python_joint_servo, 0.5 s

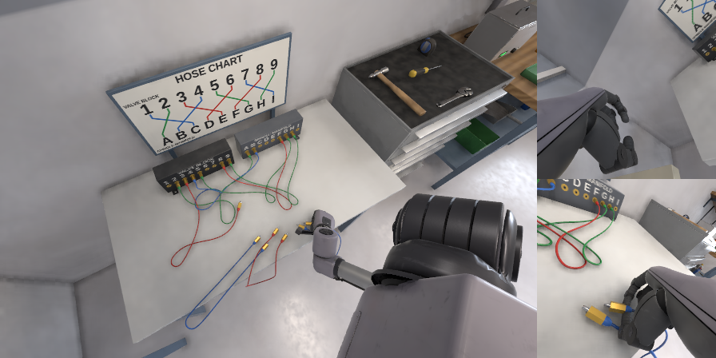R joints -38 2 97 -43 -56 109, 178 -377 -3, 12 1 -99, 14 -99 0, 1, tips 14 34 108, 21 54 110, 5 44 64, -12 42 57, -28 39 52. L joints -25 15 140 0 -50 0, 406 311 296, 48 15 -86, -87 21 -45, 12, tips 16 -28 108, 23 -66 109, 5 -43 74, -11 -40 66, -27 -38 59. Torso joints 602. Base. Head -58 62. Camera 194 -55 896, 25 -40 -88, -85 -52 0
right.servo_j([-0.661, 0.033, 1.699, -0.751, -0.984, 1.909])
right.gripper.move(0.001)
right.move_thumb(0.014, 0.034, 0.108)
right.move_index(0.021, 0.054, 0.110)
right.move_middle(0.005, 0.044, 0.064)
right.move_ring(-0.012, 0.042, 0.057)
right.move_little(-0.028, 0.039, 0.052)
left.servo_j([-0.437, 0.269, 2.443, 0.003, -0.869, 0.004])
left.gripper.move(0.012)
left.move_thumb(0.016, -0.028, 0.108)
left.move_index(0.023, -0.066, 0.109)
left.move_middle(0.005, -0.043, 0.074)
left.move_ring(-0.011, -0.040, 0.066)
left.move_little(-0.027, -0.038, 0.059)
torso.move(0.602)
base.move(0.000, 0.000, 0.000)
head.move(-1.018, 1.083)

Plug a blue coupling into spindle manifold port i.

right.servo_j([-0.662, 0.033, 1.700, -0.749, -0.984, 1.909])
right.gripper.move(0.010)
right.move_thumb(0.015, 0.025, 0.109)
right.move_index(0.022, 0.068, 0.110)
right.move_middle(0.005, 0.044, 0.070)
right.move_ring(-0.012, 0.041, 0.062)
right.move_little(-0.028, 0.038, 0.057)
head.move(-1.017, 1.083)
